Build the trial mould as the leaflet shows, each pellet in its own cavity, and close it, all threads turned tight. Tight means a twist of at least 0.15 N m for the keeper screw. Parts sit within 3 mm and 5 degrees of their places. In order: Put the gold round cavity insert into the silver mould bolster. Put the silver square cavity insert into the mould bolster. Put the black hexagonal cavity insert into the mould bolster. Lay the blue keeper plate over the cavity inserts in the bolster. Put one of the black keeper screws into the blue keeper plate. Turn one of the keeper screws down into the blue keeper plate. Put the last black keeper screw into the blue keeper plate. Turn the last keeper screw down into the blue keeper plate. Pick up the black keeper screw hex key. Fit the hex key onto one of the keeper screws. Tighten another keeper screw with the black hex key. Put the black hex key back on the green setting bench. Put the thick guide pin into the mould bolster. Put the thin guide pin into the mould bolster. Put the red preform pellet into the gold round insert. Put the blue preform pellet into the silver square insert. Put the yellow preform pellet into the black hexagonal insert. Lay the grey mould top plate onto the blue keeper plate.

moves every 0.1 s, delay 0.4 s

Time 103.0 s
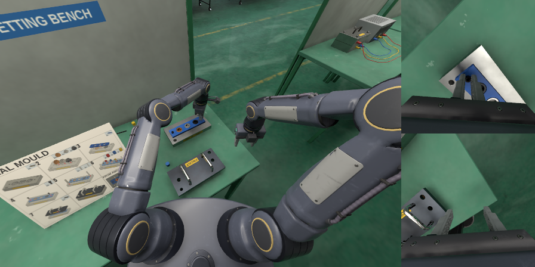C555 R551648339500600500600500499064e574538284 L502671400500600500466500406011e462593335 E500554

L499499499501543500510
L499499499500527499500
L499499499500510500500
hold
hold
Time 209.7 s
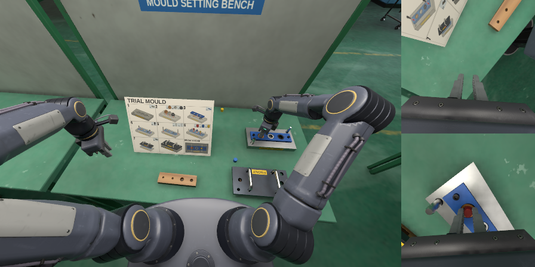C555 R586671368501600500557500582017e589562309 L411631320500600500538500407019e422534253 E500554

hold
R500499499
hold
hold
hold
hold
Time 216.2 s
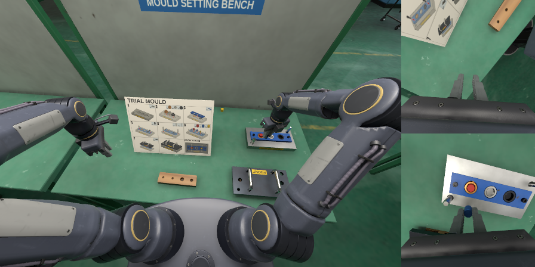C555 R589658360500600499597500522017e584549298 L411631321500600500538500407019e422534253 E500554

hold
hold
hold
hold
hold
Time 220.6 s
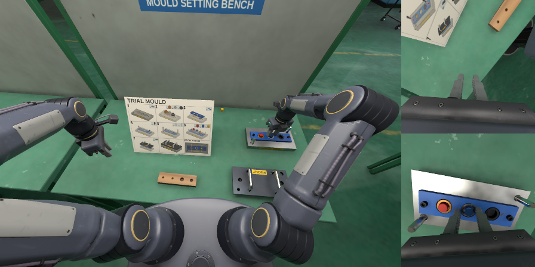C555 R600670368500600500598500518032e589561308 L411631320500600500538500407019e421534253 E500554

R450497545503503501500
R449498546504503501500
R449499546505504500500
R448501547507506500500
R449505546509508501500
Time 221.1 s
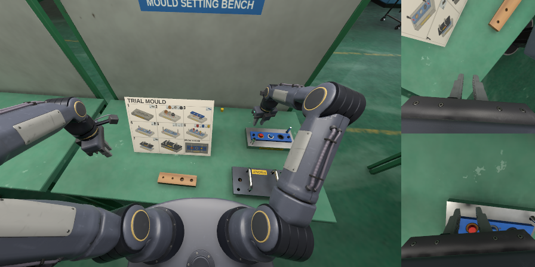C555 R580665386499600505599500513032e580564315 L411631320500600500538500407019e422534253 E500554

R450508547511510501500
R453509546511510500500
R461508539509509500500
R472505528507506500500
R484503517505504500500
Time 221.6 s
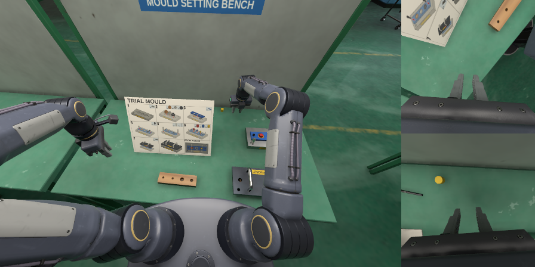C555 R554667411499599516600500502032e563576329 L411631320500600500538500407019e422534252 E500554

hold
R500499501
hold
hold
hold
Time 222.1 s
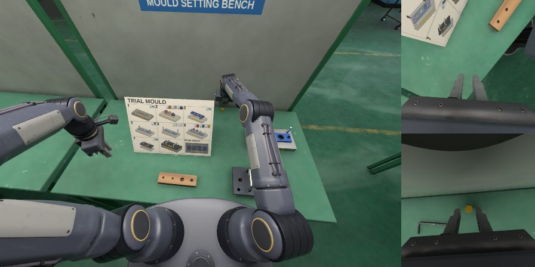C555 R538670427503596528599500490032e548593335 L411631320500600500538500407019e422534252 E500554

hold
hold
R502499498
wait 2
R501499499
hold
R501502499
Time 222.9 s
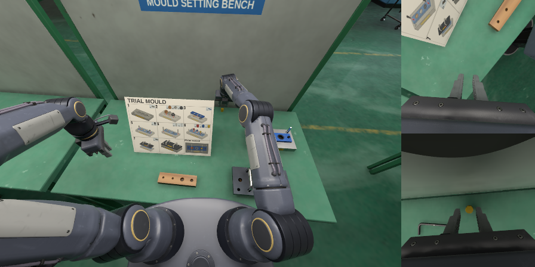C555 R538670427502596528599500490032e548593335 L411631320500600500538500407019e422534252 E500554

R501511498
R501520498499500500500
R501522498
R500516499
R501507499
R501501499
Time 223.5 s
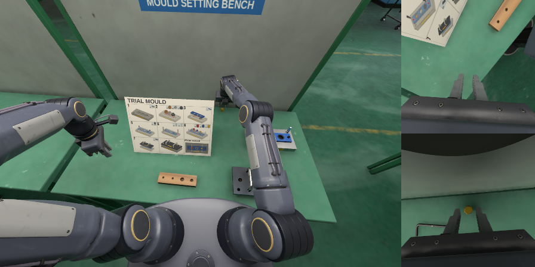C555 R539673427502596528599500490032e548594336 L411631320500600500538500407019e422534252 E500554

hold
R500500499500500500468
hold
hold
hold
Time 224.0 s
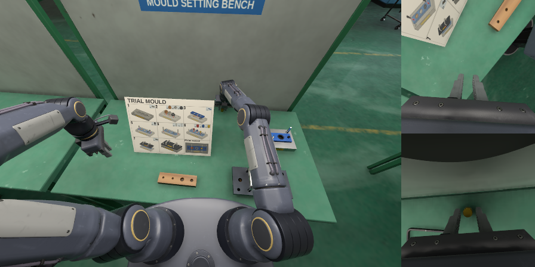C555 R539679427503596527599500490032e548599337 L411631320500600500538500407019e422534252 E500554

hold
hold
hold
hold
R503491496
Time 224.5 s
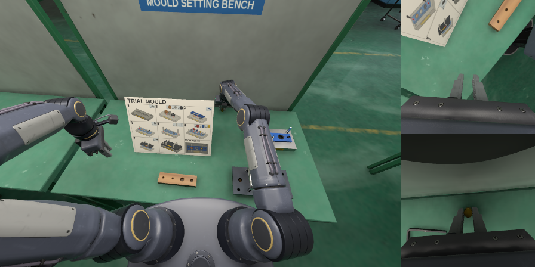C555 R538679427503596527599500490017e548599337 L411631320500600500538500407019e422534252 E500554

R507483493500498500500
R518477483501496500500
R530479471500494500500
R542478460500491500500
R546480455499489500500
R549480452499485500500
R549482451499480500500
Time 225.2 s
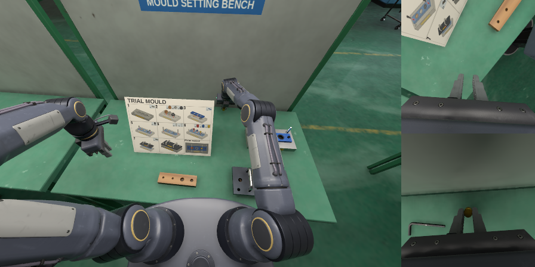C555 R542674424502596528600500493017e551590335 L411631320500600500538500407019e422534252 E500554

R552487453500476500500
R554493456500474500500
R557498457500476500500
R558499459500481500500
R557500460499485500500
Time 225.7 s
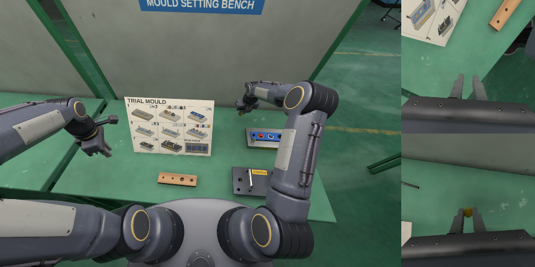C555 R565663401496596527599500517017e574565319 L411631320500600500538500407019e422534252 E500554

R554501463499487500500
R549503467500489500500
R544504470500491500500
R530507479500493500500
R517509488500495500500
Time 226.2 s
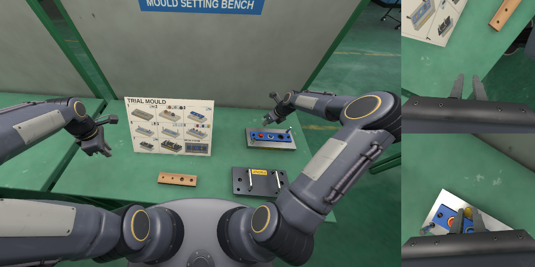C555 R594661379486596524585500552017e597561301 L411631320500600500538500407019e421534253 E500554

R506506495
hold
R499499499
hold
hold
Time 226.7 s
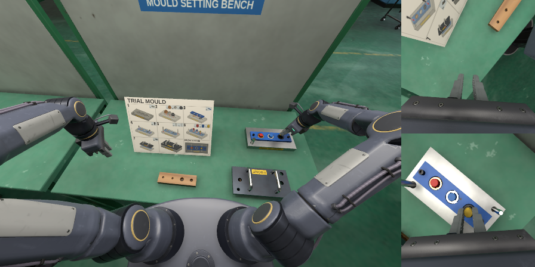C555 R613665367482596521576500565017e607564292 L411631321500600500538500407019e421534253 E500554

hold
R499499500
R498499500
hold
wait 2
R500500499
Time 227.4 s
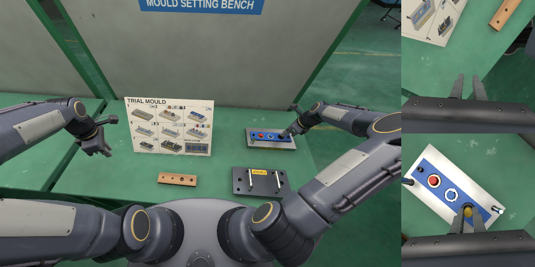C555 R614665366482596521576500565017e608564292 L411631320500600500538500407019e421534253 E500554

R500502499
R500504499
R500504498
R500504498
R500504499
R499505499
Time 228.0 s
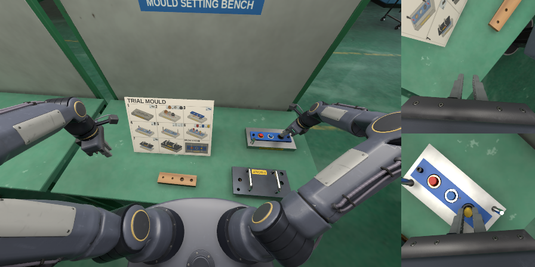C555 R614666366482596521576500565017e608564292 L411631320500600500538500407019e421534253 E500554

R499505499
R500505499
R500504499
R500504499
R499503499
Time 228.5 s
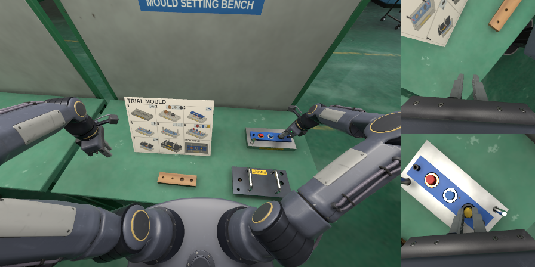C555 R613669366482596521576500565017e608565293 L411631320500600500538500407019e421534253 E500554

R499502499
R500501499
R500501499
hold
R500502499
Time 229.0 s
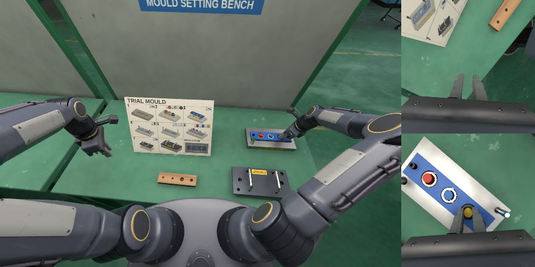C555 R614671366482596521576500565017e609567294 L411631320500600500538500407019e421534253 E500554

hold
R500499499
hold
hold
hold
hold
hold
R499499499500500500511
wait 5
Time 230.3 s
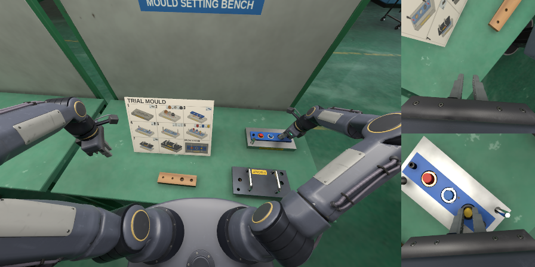C555 R613672366482596521576500565017e609567294 L411631320500600500538500407019e421534253 E500554

R500499499500500500503
R499492499
R497484498500501499500
R487481494501506498500
R475484488500513496500
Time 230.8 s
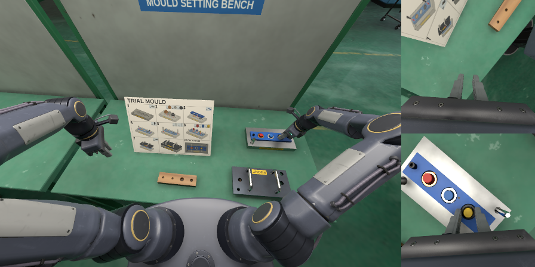C555 R613672366482596521576500565031e609567294 L411631320500600500538500407019e421534253 E500554

R462484482500520494500
R452484478499525493500
R449485476498527492500
R450486476498527493500
R450487475497527493500
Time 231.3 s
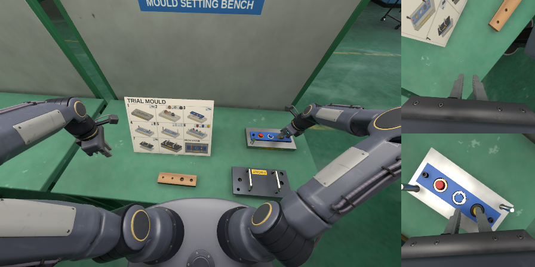C555 R606665363489597523584497554031e603559291 L411631320500600500538500407019e421534253 E500554

R450488475496527493500
R447488474496528493500
R444488472495529494500
R443488471494530494500
R441488470493530495500
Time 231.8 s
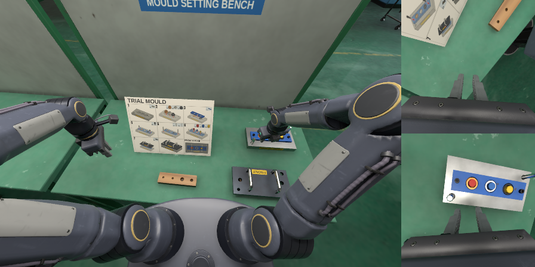C555 R581658351513597519598485511031e578542289 L411631321500600500538500407019e422534253 E500554

R440489470493530496500
R440491469493529496500
R438492469492530497500
R437491469491530498500
R437491470491529500500
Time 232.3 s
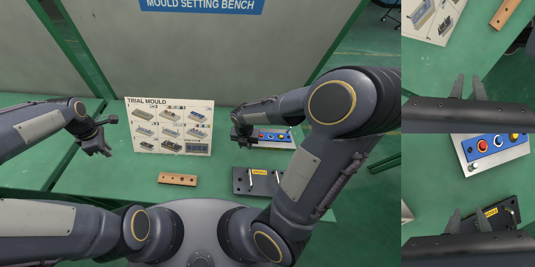C555 R552651337529596498589473462031e556537289 L411631321500600500538500407019e422534253 E500554

R439491471492528501500
R446492475493525501500
R458494481494519501500
R474496488496512502500
R488498494498506501500
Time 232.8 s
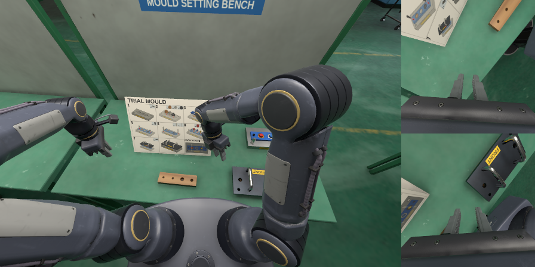C555 R520647321525592471557461428031e538539291 L411631321500600500538500407019e422534253 E500554

R498499498499502501500
hold
hold
hold
hold
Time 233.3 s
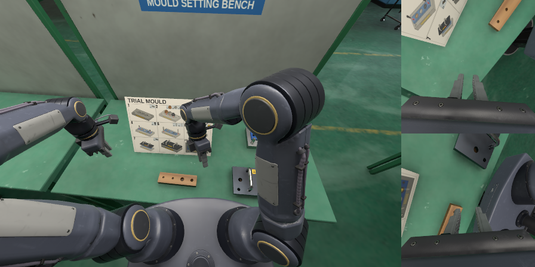C555 R504645315516590459538456419031e531541292 L411631321500600500538500407019e422534253 E500554

R502500499
hold
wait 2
B499499497
B496498487
B492495473
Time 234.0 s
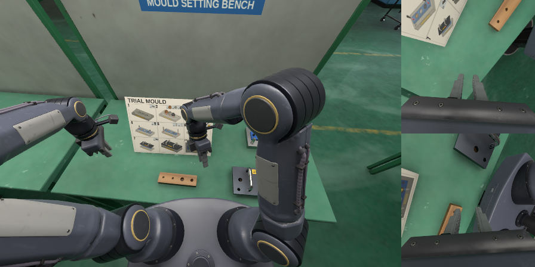C555 R505645315516590458538456419031e532541292 L411631321500600500538500407019e422534253 E500554

B488492457
B485489445
B481488434
B480488430
B479487426
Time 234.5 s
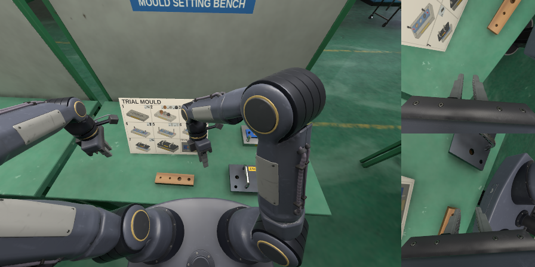C555 R505645314516589458538455419031e531541293 L412631320500600500538500407019e422534252 E500554

B480487429
B480488432
B483489440
B487491453
B490493466
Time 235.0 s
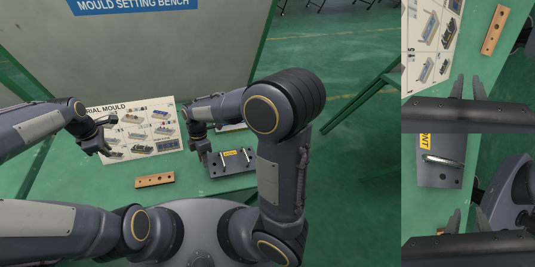C555 R505645315516590458538456419031e530541294 L411631320500600500538500407019e421534252 E500554

B494497480
B499499490
B504500486
B507499472
B511499456
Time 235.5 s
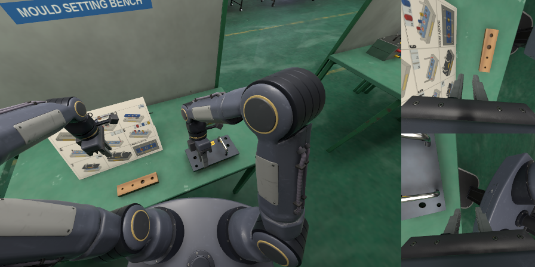C555 R505645315515590458538456419031e531541293 L411631321500600500538500407019e421534253 E500554

B513499443
B515499435
B516498429
B518498425
B517498426
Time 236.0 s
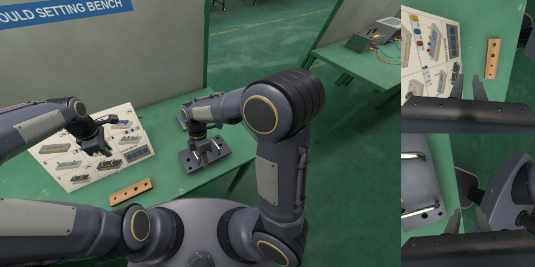C555 R505645315516590458538456419031e531541293 L411631321500600500538500407019e422534251 E500554

B516498433
B513498442
B511499453
B507499468
B504500484
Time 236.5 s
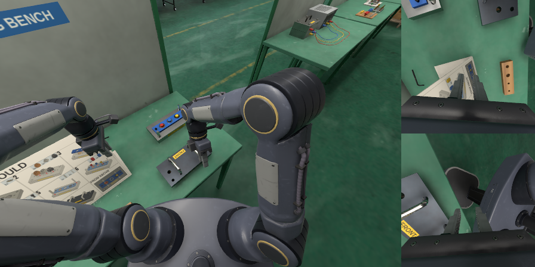C555 R505645315515589458538455419031e530541292 L411631320500600499538500407019e422534250 E500554

hold
hold
hold
hold
R497503497502509502500 L515498507498493502513
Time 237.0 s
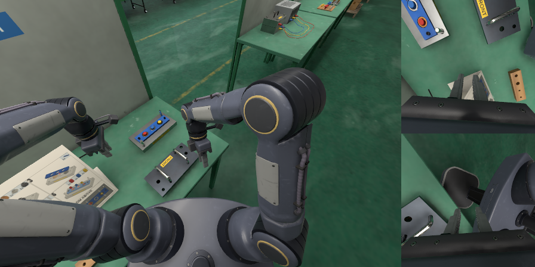C555 R505645314515590458538456419031e532541292 L411631320500600500538500407019e422534252 E500554

R492506493503519505500 L530497515495486505500
R488508490502530508500 L544496525492479509500
R485511489501537510500 L552494532491474511500
R478514487498540511500 L555490538492472512500
R470517486494540512500 L553487541493472513500
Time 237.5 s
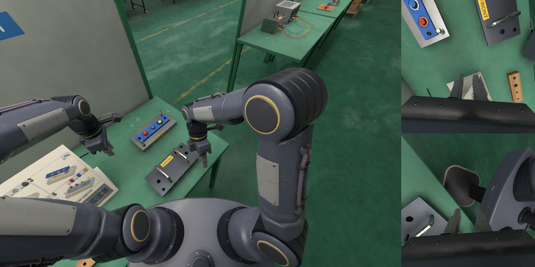C555 R504646314511590459532458415031e532540292 L415630322498600498544499410019e422534254 E500554

R456516493490539512500 L549485545494474514500
R447513502487537512500 L545486546496477513500
R443510508485533512500 L547491546497480512500
R446509509486528511500 L551499543497482511500
R460509506490517507500 L553513533498485509500
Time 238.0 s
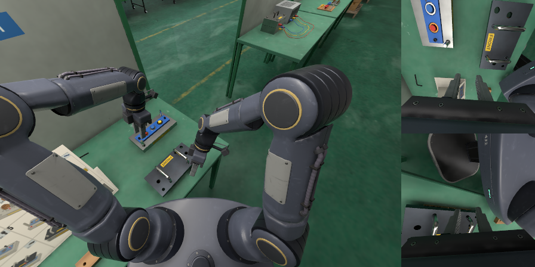C555 R491653308467587462480455413031e539539292 L441626341483596479579501439032e425538282 E500554

R474509500495509504500 L556525522499487509500
R487505497 L552536507499485511500
L547544496499481515500
L531546484499476522500
L517544475500471528500
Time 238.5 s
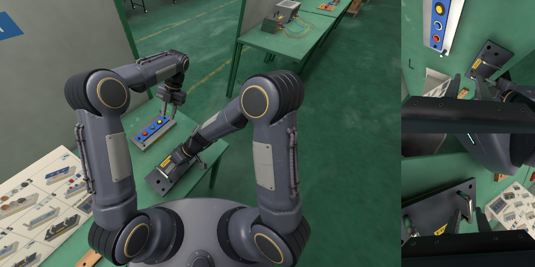C555 R466659312437571468453433443031e535549306 L467626362473590466593516467032e448552312 E500554

L502538470501469532500
L492531468502470534500
L485525468504473535500
L482521469505476535500
L484514475504483527500
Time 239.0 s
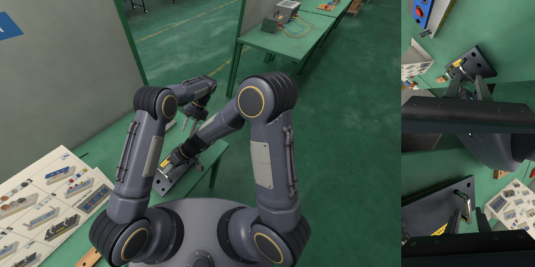C555 R463660311436570469453432443031e533551307 L485649356458576450586551506032e471570323 E500554

L487510481502489518500
L492505489501495509500
hold
hold
hold
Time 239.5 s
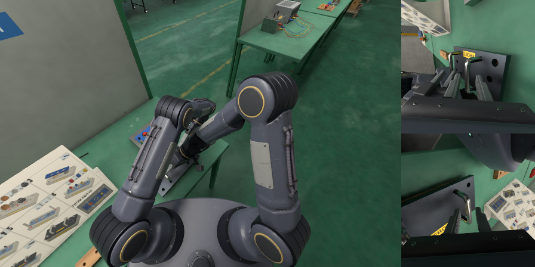C555 R463660311436570469453432443031e534551308 L477660342446552434537585537032e482581325 E500554

R493506496499500500500 L495504493501500500500
R487512493 L489509487
R485515492 L486510484
R487514493 L488509486
R488513493 L490508487
R490510494 L492508488
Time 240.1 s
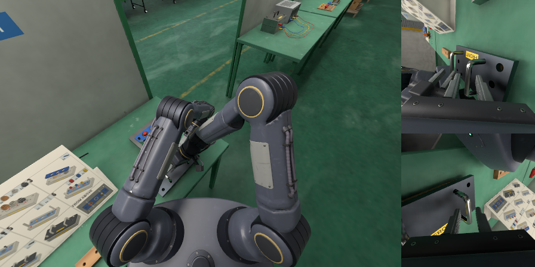C555 R462661311436570469453432444031e533552308 L475662340445550433532587538032e482581325 E500554

R494506496 L495505492
R498502498
hold
R500499499500500501469 L500499499500500499469
L500499499
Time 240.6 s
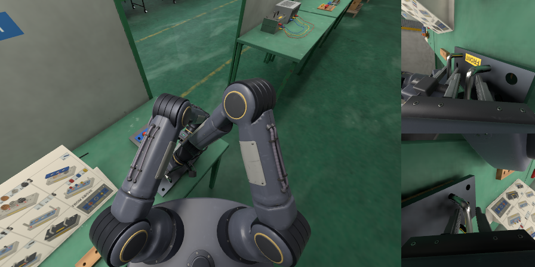C555 R456668308436570468453432444031e527558312 L470666333445550433531587539032e481578325 E500554

L500499499500500500500
hold
hold
hold
hold
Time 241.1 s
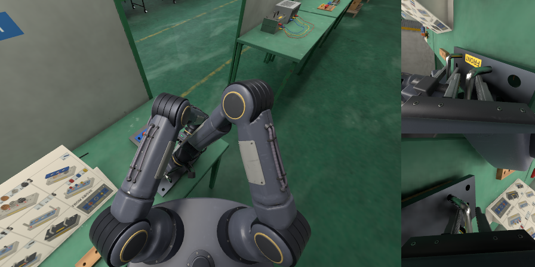C555 R455669307435569468454431444024e527559313 L469667332445550433532586539032e481578325 E500554

hold
R500495498 L500494498
R500490498 L500489498
R500479498 L500478499
R501468499 L500468499
R504467499501497501500 L501468501500497500500
R507477498501493501500 L500478501500493500500
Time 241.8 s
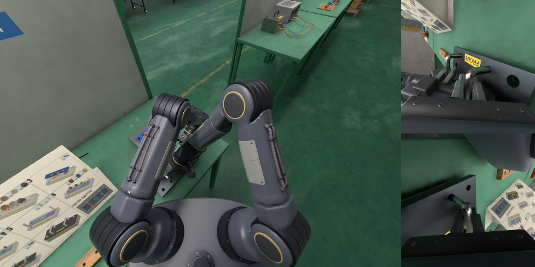C555 R455669307435569468454431444014e528559313 L469668332445550433531587539014e481578324 E500554

R511487497500488500500 L498487503500487500500
R514492496500483500500 L498492502500483500500
R519492496500480500500 L498492502501479500500
R522491496500478501500 L500492501501478500500
R525491498500478501500 L502492501500477500500
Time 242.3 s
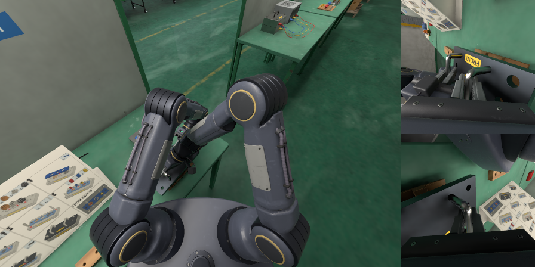C555 R456658306437570465457431442014e529551306 L469657332449550430530587540014e478571322 E500554

R527492500500477501500 L503492501500477500500
R528492502500477500500 L504492501500477500500
R529492503500477500500 L506491500500477500500
R530491505500477500500 L507491500500477500500
R531491507500478501500 L509491500500477500500
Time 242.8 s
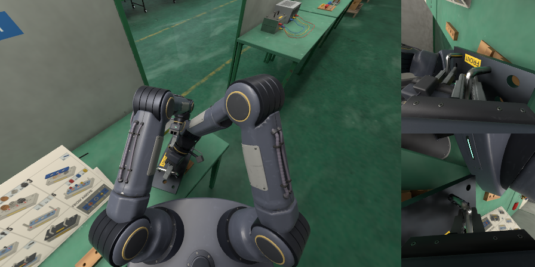C555 R466656304455569444481431430014e528552306 L468655333478550416513587548014e469572325 E500554

R531491509500478501500 L510492499500478500500
R532492510500478500500 L511492499500478500500
R532492511500477500500 L512492499500478500500
R532492513500477500500 L513491499500477500500
R532491514500477500500 L515491499500477500500
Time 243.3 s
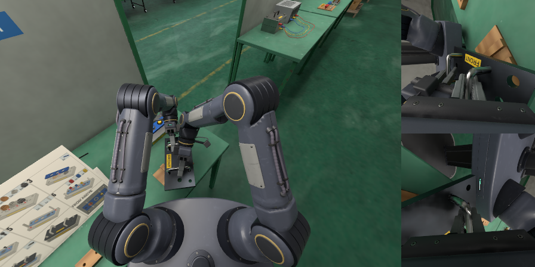C555 R481654306482570430512431428014e527555309 L471653333515550415491587549014e459570325 E500554

R532491515500478500500 L516491499501477500500
R532491517500477500500 L518491498501477500500
R531492518500477500500 L518491498500477500500
R530492519500477500500 L519491498500477500500
R529492519500478500500 L520491498500478500500
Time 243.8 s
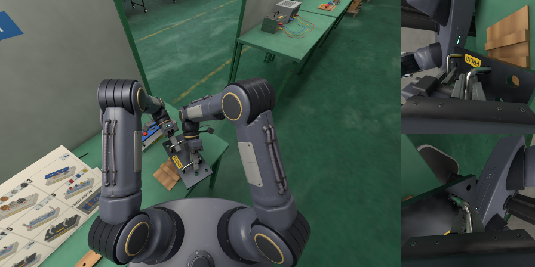C555 R497653313513570429541432440014e527557311 L477651333549550428472587541014e452563322 E500554

R528491520500478500500 L521491498500478500500
R527491520500478499500 L522491498500478500500
R526491521500477499500 L523491498501477500500
R525491522500477500500 L524491498501477500500
R522492520500479500500 L523491498500480500500
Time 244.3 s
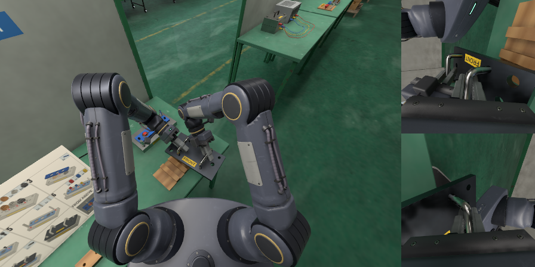C555 R513651322541570441563432463014e527557311 L487650332574550456457586525014e447555314 E500554

R518492517500483500500 L520491499500483500500
R515493512501488500500 L517492500501488500500
R512493508501493500500 L514493500501493500500
R507494504 L508494499
R502494501500499499500
